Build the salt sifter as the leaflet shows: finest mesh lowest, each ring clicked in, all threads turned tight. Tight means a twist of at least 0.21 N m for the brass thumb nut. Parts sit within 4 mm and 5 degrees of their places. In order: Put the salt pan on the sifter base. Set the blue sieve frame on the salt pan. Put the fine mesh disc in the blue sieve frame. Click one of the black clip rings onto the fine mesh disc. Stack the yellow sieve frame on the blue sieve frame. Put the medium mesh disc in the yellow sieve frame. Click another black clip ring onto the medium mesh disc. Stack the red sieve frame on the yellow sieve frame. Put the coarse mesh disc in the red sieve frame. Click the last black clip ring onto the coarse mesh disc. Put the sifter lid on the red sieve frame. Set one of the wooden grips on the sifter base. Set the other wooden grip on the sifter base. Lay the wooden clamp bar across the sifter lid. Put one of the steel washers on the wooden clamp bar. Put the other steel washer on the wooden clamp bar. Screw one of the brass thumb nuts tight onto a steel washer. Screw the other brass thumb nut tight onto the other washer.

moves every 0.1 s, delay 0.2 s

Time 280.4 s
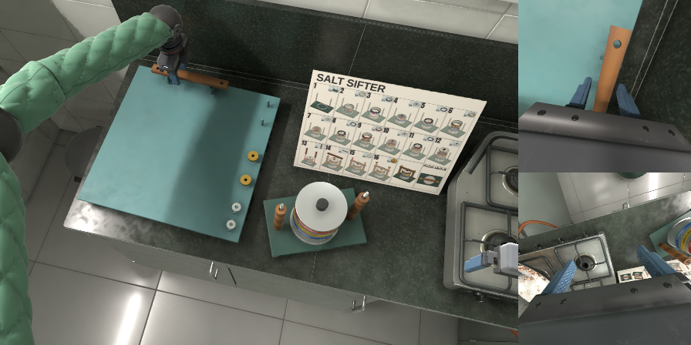C568 R618697277500600500403500524110e680638167 L443751431499600500527500596046e381653328

hold
L499499499500500499471
hold
hold
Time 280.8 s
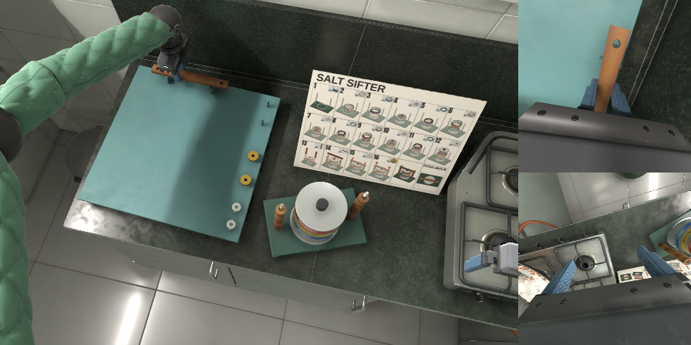C568 R618697277500600500403500524110e680638167 L443751431500600500527500596025e381653328

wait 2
L499492499
L499484498e507497503
L502479495e506492503
L507477489
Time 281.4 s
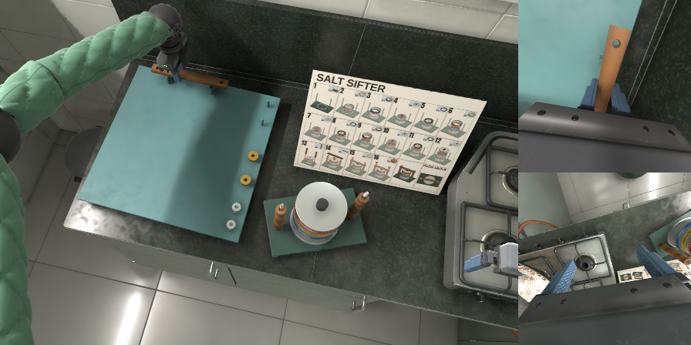C568 R618698277500600500403500524110e680639167 L443749431500600500527500596025e380651327

L517477479
L524479469
L529481463500498500500e500489501
L533482460499497500500e502488501
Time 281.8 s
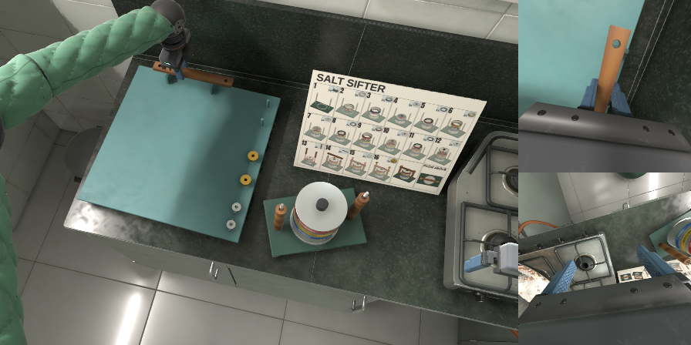C568 R618697277500600500403500524110e680639166 L450740423500600501527500596025e376645326

L533485459499496500500e505491502
L533487459499495500500e507493503
L533488459499494500500e508494503
L533487459500494499500e509496504
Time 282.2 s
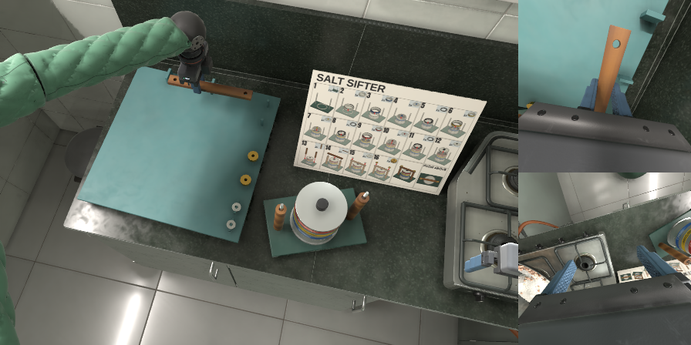C568 R618698277500600500403500524110e680638167 L464733406499600500521500598025e373639325

L532488460500495499500e510496504
L533488459499495500500e515494506
L534489459499495500500
L533489460500495500500
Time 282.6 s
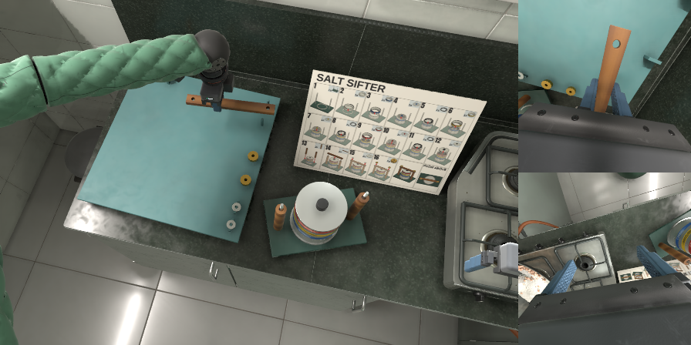C568 R618697277500600500403500524110e680639167 L479729388499600500513500599025e375634326

L534490459500494499500e518498507
L533489459499494499500e522495508
L532489460499495500500
L533489459500495500500
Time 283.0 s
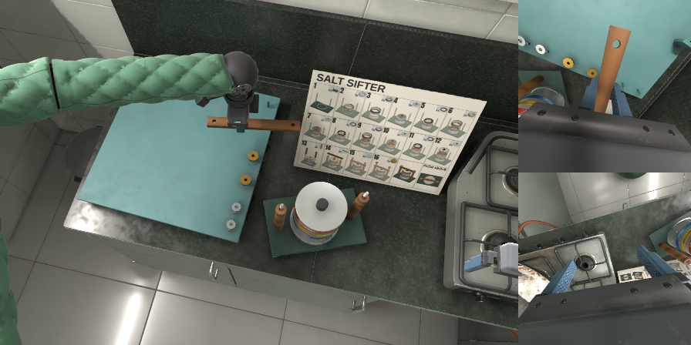C568 R618697277500600500403500524110e680639167 L494725371500600500504500600025e380631327

L533489459500495500500e525496508
L533489460499495499500e527496508
L533489459499495500500e529495508
L533489459500495500500e531496508
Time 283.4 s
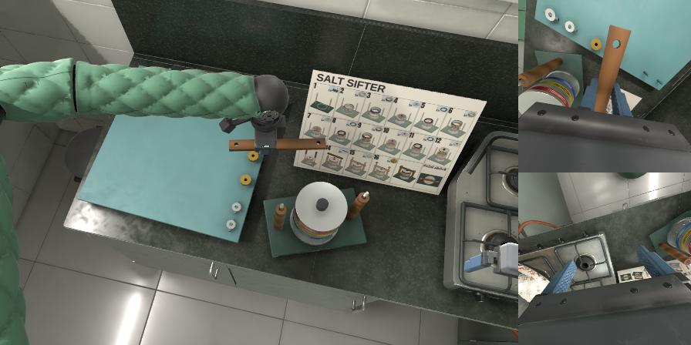C568 R618698277500600500403500524110e680639167 L509720354500600500497500600025e389628330

L532489460500495500500e534498508
L531490461500495500500e533497507
L527491466500496499500e531500506
L522492472499497499500e526499504
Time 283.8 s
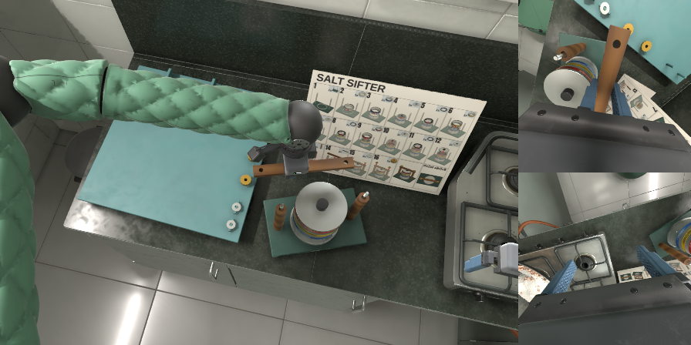C568 R618697277500600500403500524110e680638167 L523716337499600500489499599025e402625333

L514494480e521500503
L508497488500499500500e513505503
L503496494e510503502
hold
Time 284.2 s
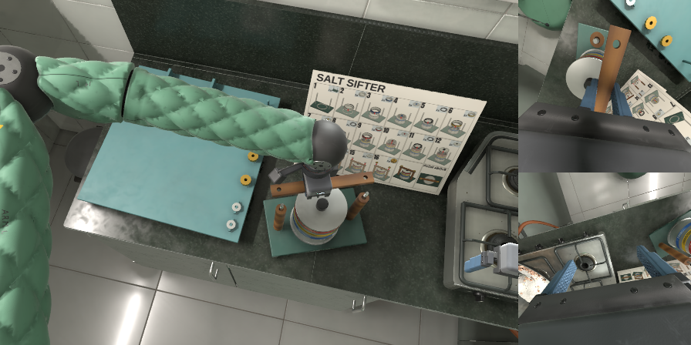C568 R618697277500600500403500524110e680638167 L531714328500600500486500599025e409624334

L499499499
hold
hold
hold
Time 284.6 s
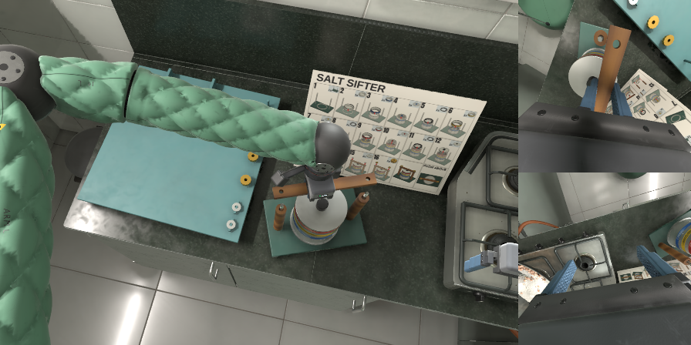C568 R618697277500600500403500524110e680638167 L531714327500600500486500599025e410623334

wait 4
L498498499
hold
hold
hold
L499500495
L500502491
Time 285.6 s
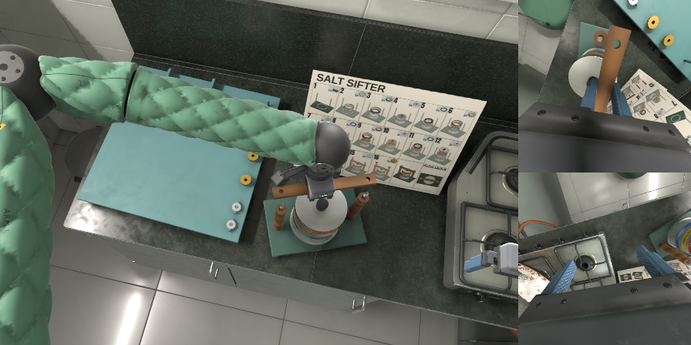C568 R618697277500600500403500524110e680638167 L531714327499600500486500599025e409623334

L500505487500501499500
L500506487
L500507491
L499507495
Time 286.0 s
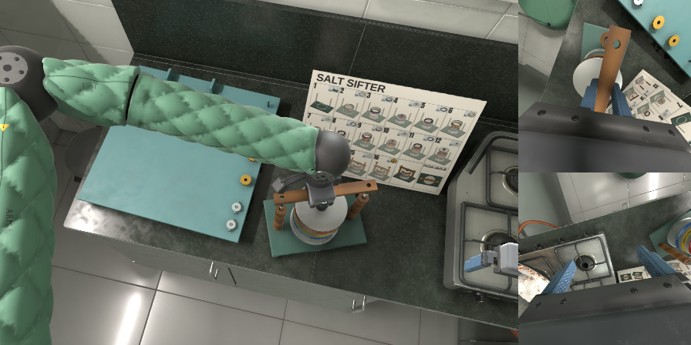C568 R618697277500600500403500524110e680638167 L531717323500600500487500599025e410625334

L499506497
L499505499
hold
hold
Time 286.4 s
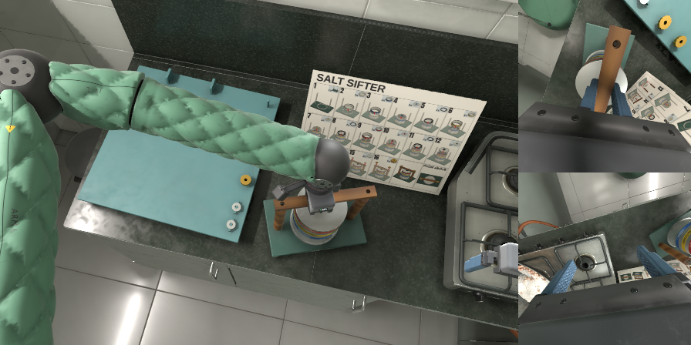C568 R618697277500600500403500524110e680638167 L532720322500600500487500599025e411627334

hold
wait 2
L498506499
L498513499
L499514499e507510502
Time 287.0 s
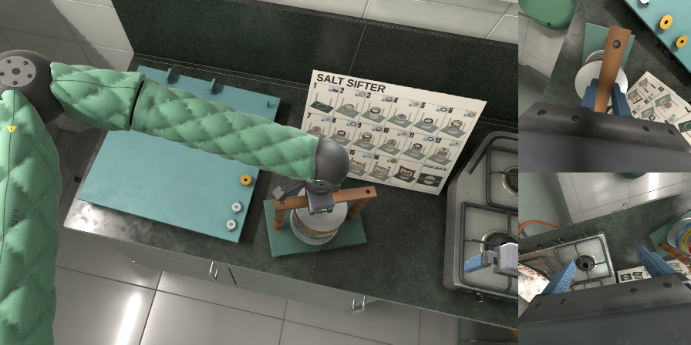C568 R618697277500600500403500524110e680638167 L532720322500600500487500599025e411628335

L499510499e509505501
L499505499e507504501
Le505505501
hold
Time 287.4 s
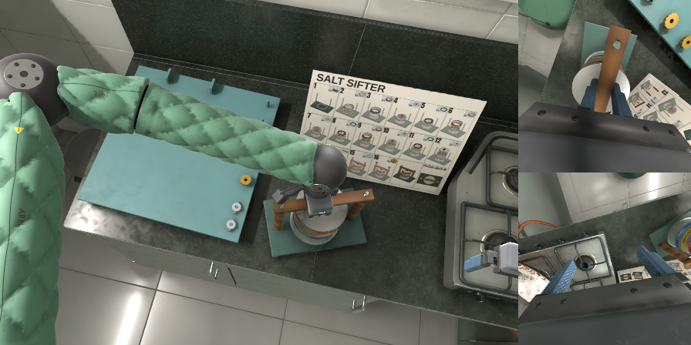C568 R618698277500600500403500524110e680639167 L531726322500600500487500599025e412630335

hold
L499499499500500500513
hold
hold
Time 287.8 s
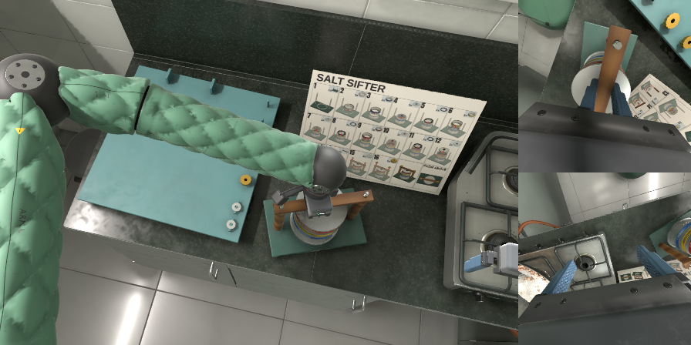C568 R618697277500600500403500524110e680639167 L532726322500600500487500599025e412630335

hold
hold
hold
L498492500
L497484500500499500500
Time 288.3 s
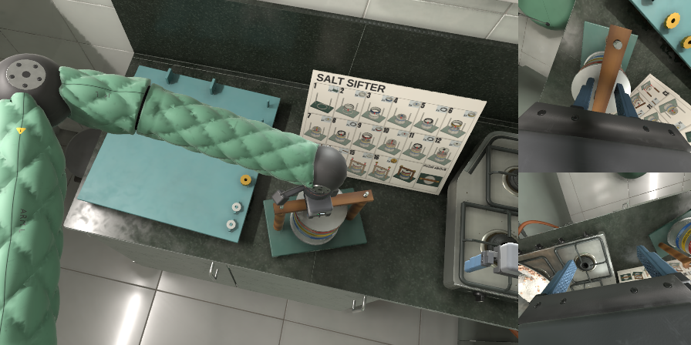C568 R618697277500600500403500524110e680639167 L532727322500600500487500599038e413630335

L493474500500495500500
L487470501500491500500
L477474503500487500500
L468482504500484500503e472491494
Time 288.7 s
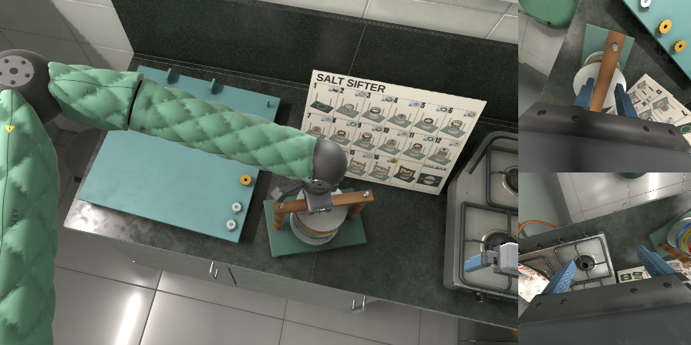C568 R618698277500600500403500524110e680639167 L529717322500600500480500598038e408625334

L463492506500482500500e469495493
L463497506500482500500e469501493
L462502506500482500500e469504492
L462505506500482500500e468504491
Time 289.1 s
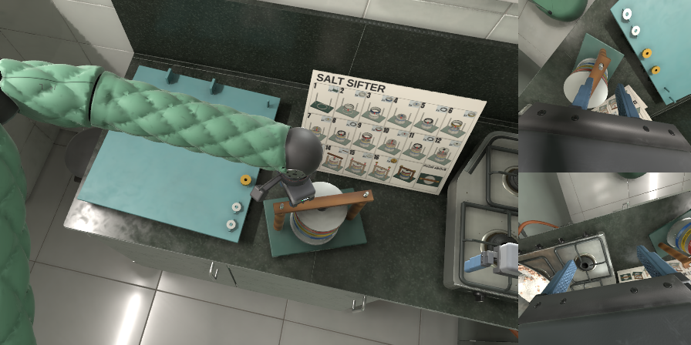C568 R618697277500600500403500524110e680638167 L515713325500600500456500590041e393622330

L463510505500482500500
L465513505500482500500
L469519505500482500500
L472525504500482500500
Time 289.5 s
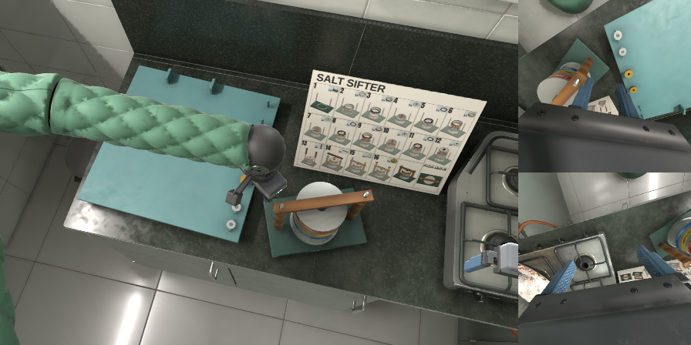C568 R618697277500600500403500524110e680639167 L499717328501600500433500574041e378624326

L478529503500483500500e489515497
L482532503500483501500
L486534501500482501500
L490534501500482500500
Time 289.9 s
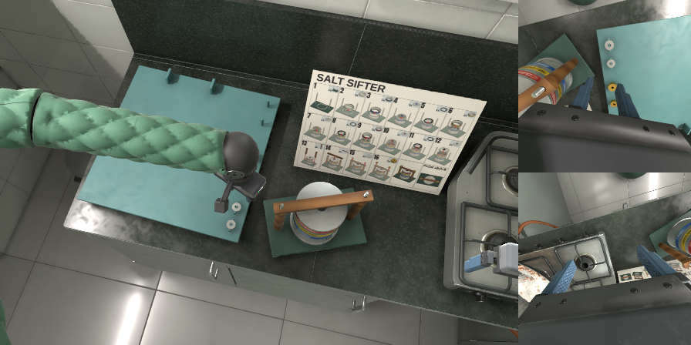C568 R618697277500600500403500524110e680639167 L490730330500600500416500554041e371631323

L492533500500484500500e504522503
L495530500501486500500e506517504
L497522499501490499500
L498513499500495500500
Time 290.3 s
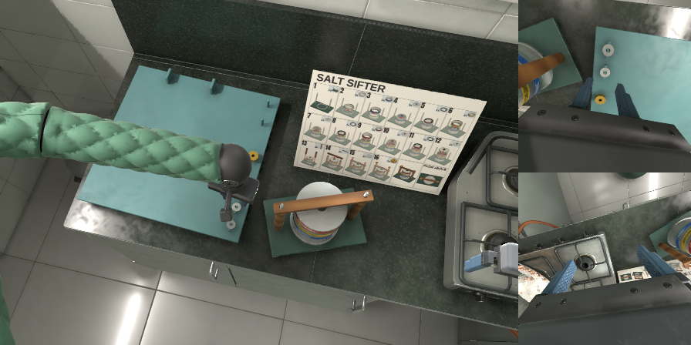C568 R618697277500600500403500524110e680638167 L487745330500600500405500531041e371639324

L499505499
hold
hold
hold
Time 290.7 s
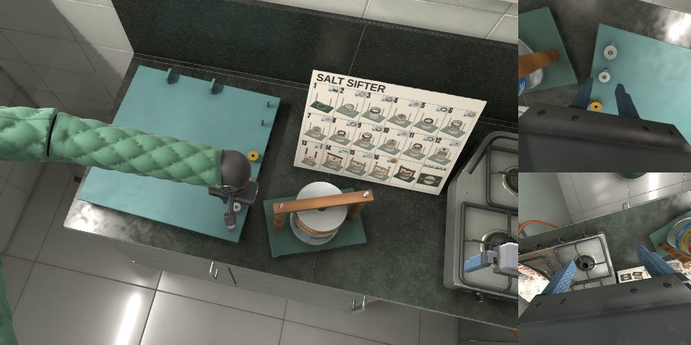C568 R618697277500600500403500524110e680638167 L486749330499600500404499527041e371642324

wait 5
L499504499500500499500
L499510499
L499516499
L499519499
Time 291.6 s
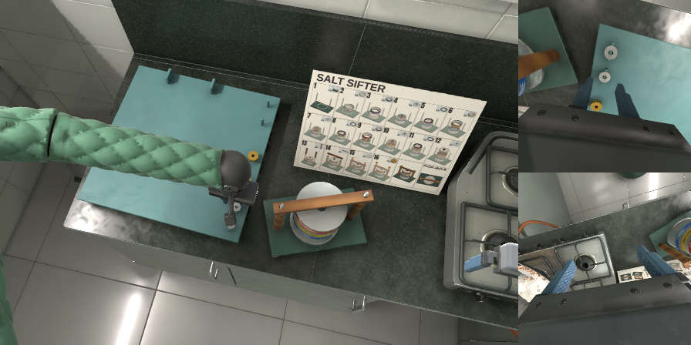C568 R618697277500600500403500524110e680638167 L487750330500600500404500527041e371643324

L499515499
L499509499e506504503
L499503499
L499500499
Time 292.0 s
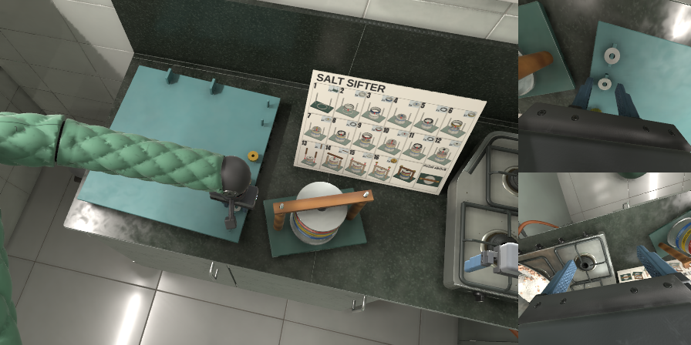C568 R618698277500600500403500524110e680638167 L487757330500600500404500527041e373647325

hold
L498499500500500500460
L499499500
hold
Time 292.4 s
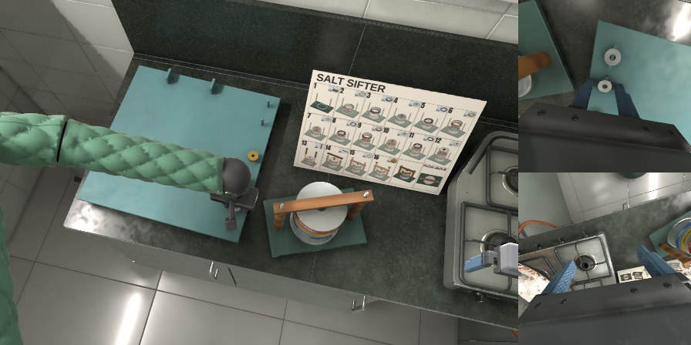C568 R618697277500600500403500524110e680639167 L486758330500600500404500527041e373647325

L499499499
hold
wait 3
L499492499
L499482499
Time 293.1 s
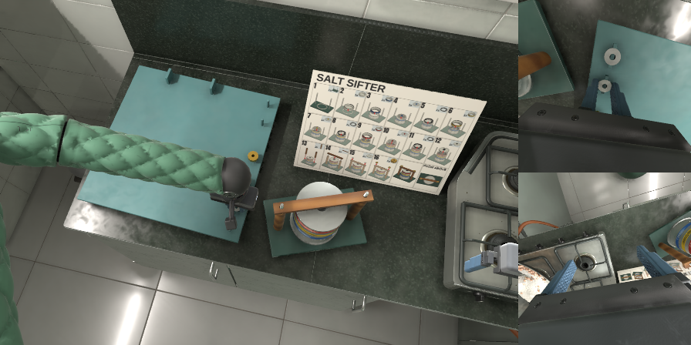C568 R618697277500600500403500524110e680639167 L487758330500600500404500527023e373647325

L501468499
L504457499e500480500
L509449499e505473502
L516449499e510476504
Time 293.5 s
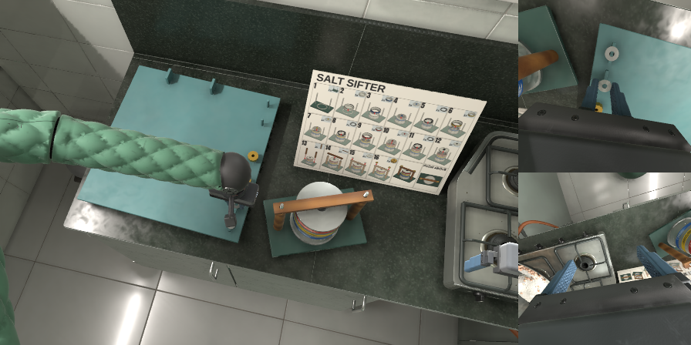C568 R618697277500600500403500524110e680639167 L488746330500600500404500527023e371641324

L525450500500501500500e521477508
L531458499e527481510
L539463500e538484513
L543472498e543490514
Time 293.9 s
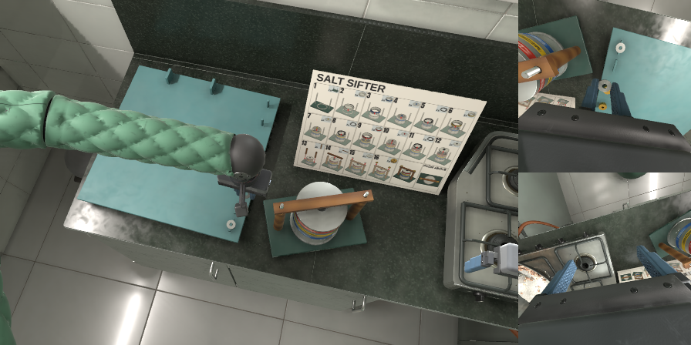C568 R618697277500600500403500524110e680638167 L498725330500600500404500528023e378629326

L549476499e550491515
L550484499e552498514
L552489499e555499512
L552492499501501499500
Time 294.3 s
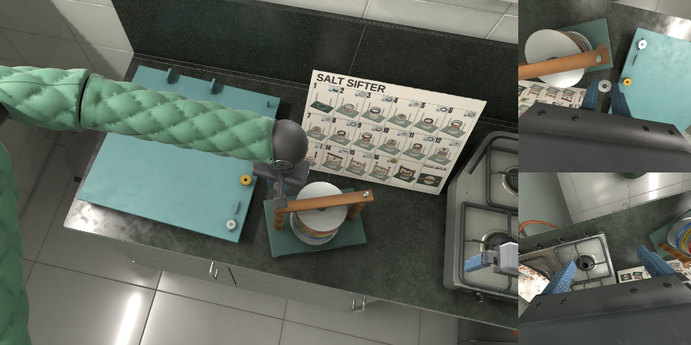C568 R618698277500600500403500524110e680638167 L519715330500600500404500528023e397625332

L553494499
L552495499e557505506
L551497499e555507504
L551497499e554509502
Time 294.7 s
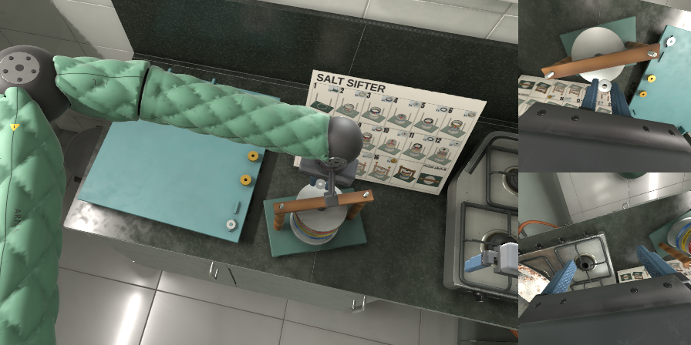C568 R618697277500600500403500524110e680639167 L542713330500600500404500529023e420625335

L544500498e550510500
L535501499e542507498
L522502499500501499500
L511503499
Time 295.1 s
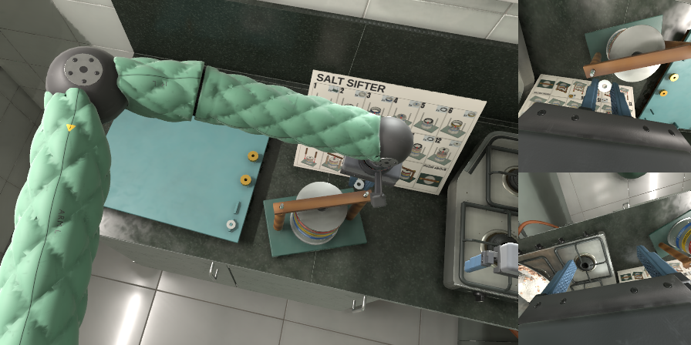C568 R618698277500600500403500524110e680639168 L562714330500600500404500529023e439626335

L503501500
L500500499
L499499499
hold
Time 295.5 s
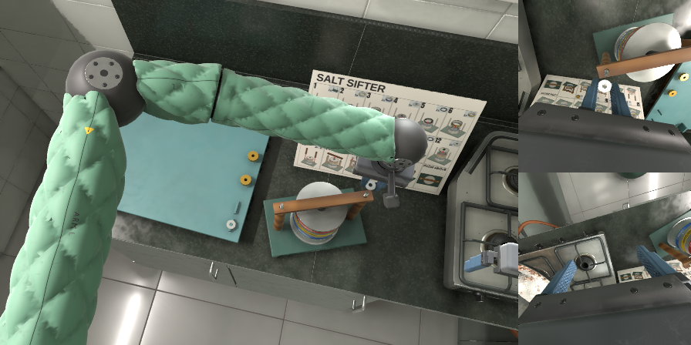C568 R618697277500600500403500524110e680639168 L565715330501600500404501530023e442628335

hold
hold
hold
hold
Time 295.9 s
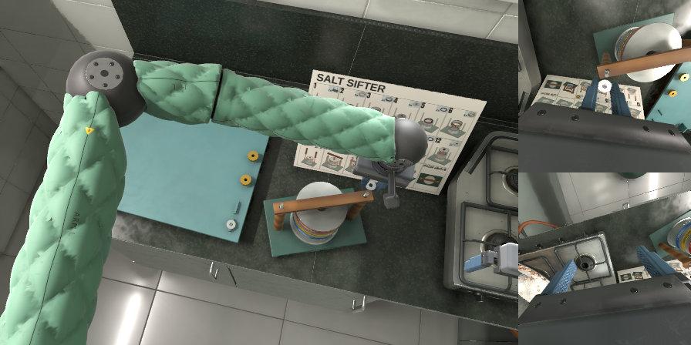C568 R618698277500600500403500524110e680639167 L566715330501600500405500530023e442628335

hold
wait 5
L497501495
L496504491
L496506491
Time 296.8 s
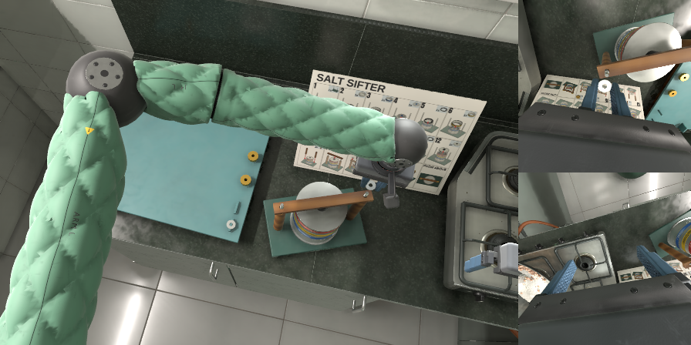C568 R618697277500600500403500524110e680639168 L565715329501600500404500530023e442628335

L496506492500499501500
L497506495
L498506498500500500500
hold
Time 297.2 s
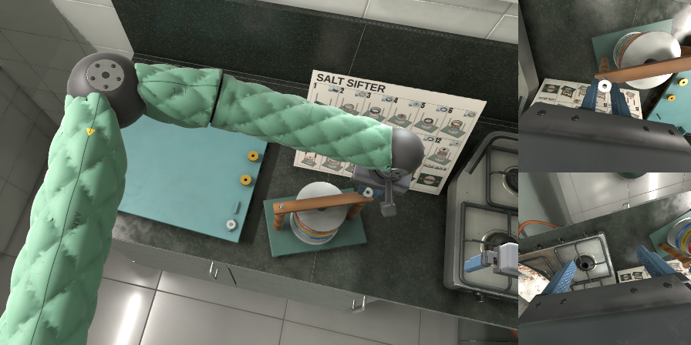C568 R618697277500600500403500524110e680639168 L564719326500600500404500529023e442629335

hold
hold
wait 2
L499502499
L499506499
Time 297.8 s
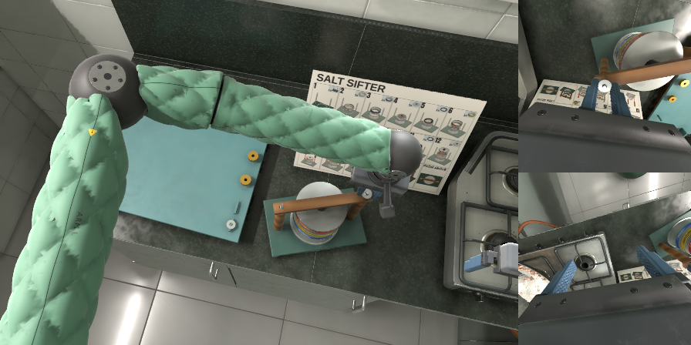C568 R618697277500600500403500524110e680639167 L564720326500600500404500529023e442630335

L499507499
L499505499
L499502499
hold
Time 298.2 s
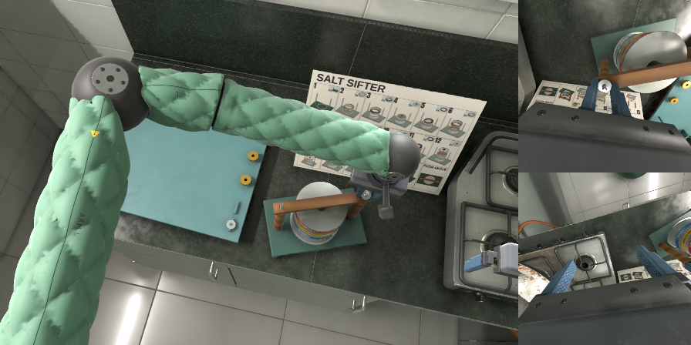C568 R618697277500600500403500524110e680639168 L564723326500600500404500529023e443632335

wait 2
L498498499500500500512
hold
L499499499
hold
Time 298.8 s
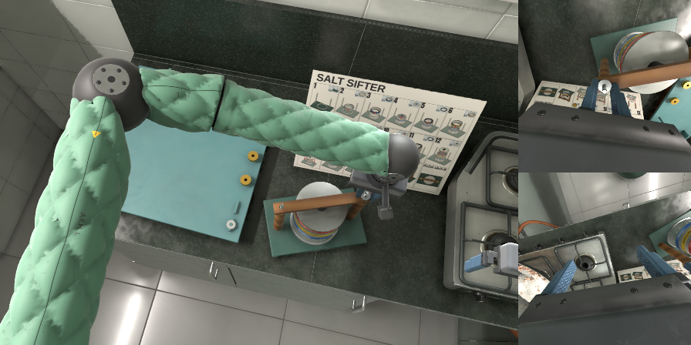C568 R618697277500600500403500524110e680639168 L564723326500600500404500529029e442632335

hold
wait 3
L498491499e506496499
L498482499e504492499
L494471498e499488499
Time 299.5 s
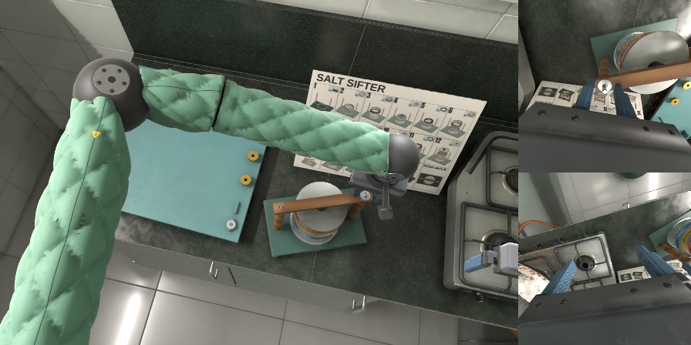C568 R618698277500600500403500524110e680639168 L564723326500600500404500529035e443631335

L487465497500500500505
L472468497
L458479495
L449491494500499500500e458494500
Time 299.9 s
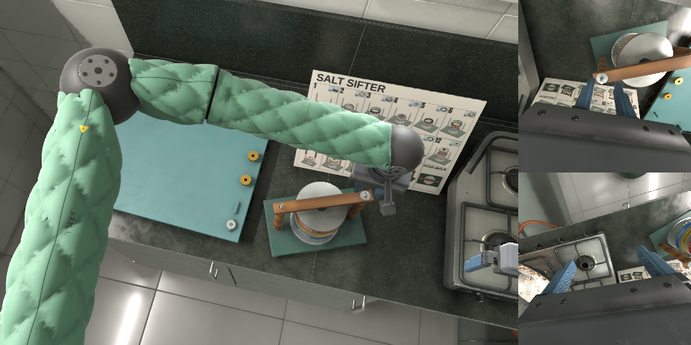C568 R618698277500600500403500524110e680639168 L561711326500600500404500529039e435623335

L446499494e457499499
L445501494e455501497
L446502494e456502495
L445503494e452504494
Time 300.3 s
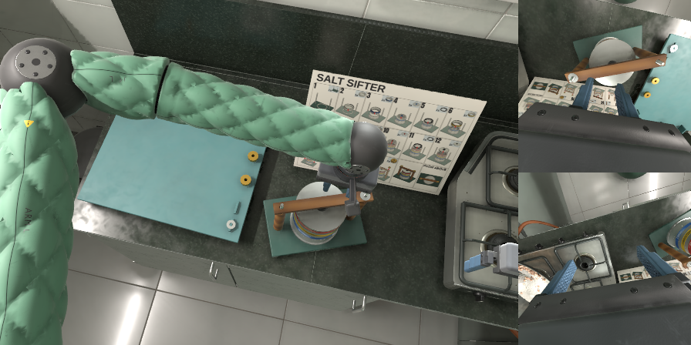C568 R617697277500600500403500524110e680639167 L539708324500600500404500528040e414621334

L446504493e453505492
L446507493e454507490
L447512494e454509488
L448517495500499500500e457512487
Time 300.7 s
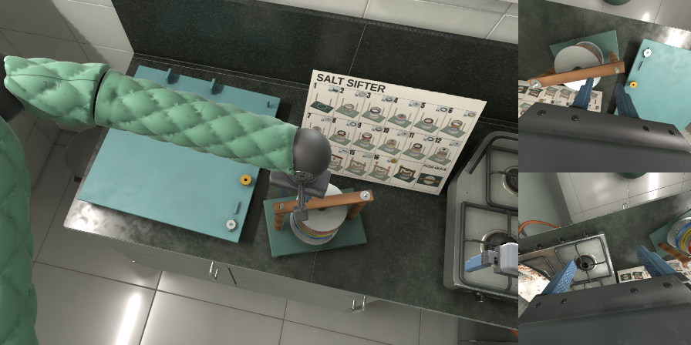C568 R618698277500600500403500524110e680639167 L516710321500600501404500528040e391622330

L451524494e459516487
L458532495e470520490
L464539495e477524492
L473544497e484526495
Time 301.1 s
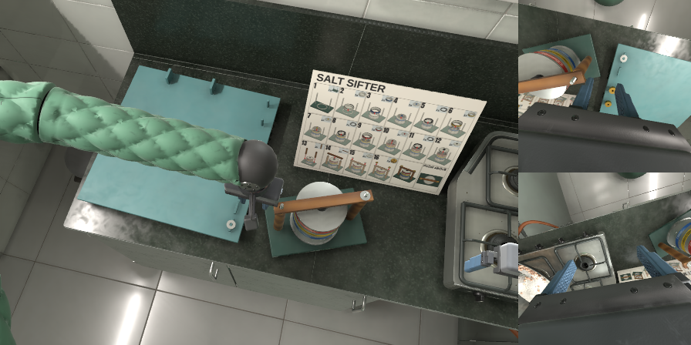C568 R618697277500600500403500524110e680639167 L494719319501600501404500528040e372628324

L480547497e492527498
Re500498506 L488541498500499500500e501524502
L493534499e504520503
L496524499
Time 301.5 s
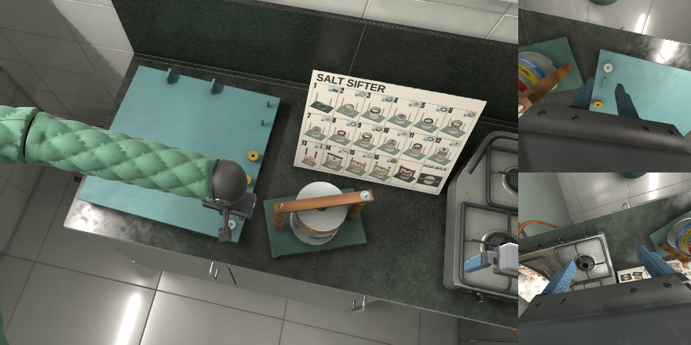C568 R618698277500600500403500524110e680639167 L484739318500600500404500527040e367638322

L498515498
L499505499
hold
hold
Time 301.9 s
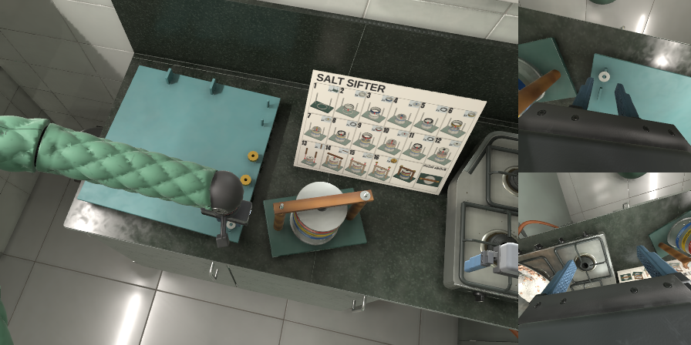C568 R618697277500600500403500524110e680639167 L483748318500600500404500527040e367642322

hold
hold
hold
L500499500
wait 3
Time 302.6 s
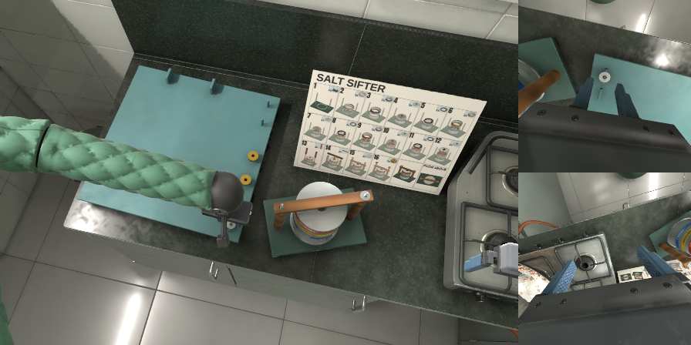C568 R618697277500600500403500524110e680639167 L483749318500600500404500527040e368642322

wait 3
L499504499
L499510498
L498516498500501500500
L498519499
L499515500500500500500
